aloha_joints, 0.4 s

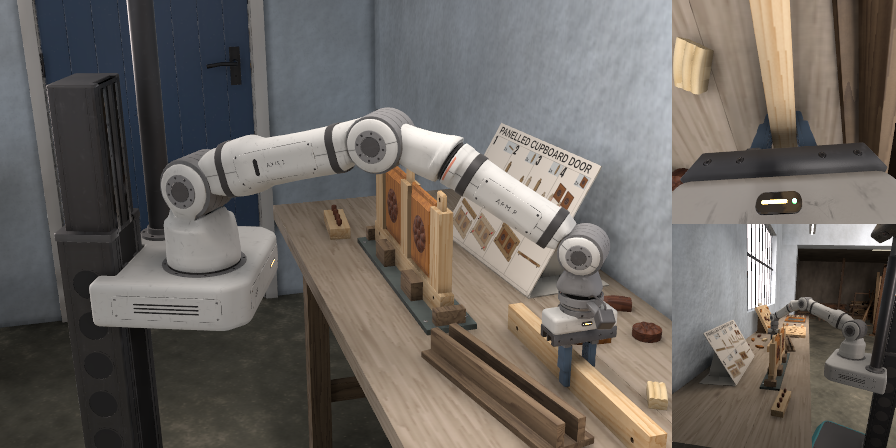R joints 19 67 51 0 61 49, 750 -235 20, 1 0 -100, -93 -37 -1, 28. Torso joints 499. Base. Camera 544 -1542 739, -13 93 -33, 99 13 -2
[0.331, 1.177, 0.895, 0.008, 1.061, 0.854, 0.25, 0.499, 0.000, 0.000, 0.000]

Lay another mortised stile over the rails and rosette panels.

[0.329, 1.133, 0.914, 0.007, 1.087, 0.861, 0.01, 0.499, 0.000, 0.000, 0.000]
